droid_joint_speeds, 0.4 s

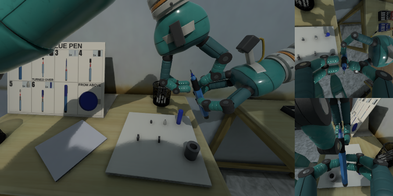R joints 102 66 -123 107 20 29 141, 424 -84 159, 2 86 -52, 100 -2 1, 9, tips 0 -15 130, 12 11 129, -12 12 131. L joints 66 23 -40 104 67 -92 156, 418 -76 195, 3 -46 -89, -18 -87 45, 20, tips 0 19 130, 12 -18 131, -12 -17 130. Torso joints 473. Base. Head 6 32. Camera 197 9 297, 85 9 -52, 10 -99 0

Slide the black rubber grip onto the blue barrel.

[0.00, 0.00, 0.00, 0.00, 0.00, 0.00, 0.00, 1.00, 0.000, 0.000, 0.000, 0.000, 0.000, 0.000, 0.000, 0.000, 0.000, 0.02, 0.03, 0.04, 0.04, 0.04, -0.04, 0.02, 0.84, 0.000, 0.000, 0.000, 0.000, 0.000, 0.000, 0.000, 0.000, 0.000, 0.000, 0.000, 0.000, 0.000, 0.00, 0.00]
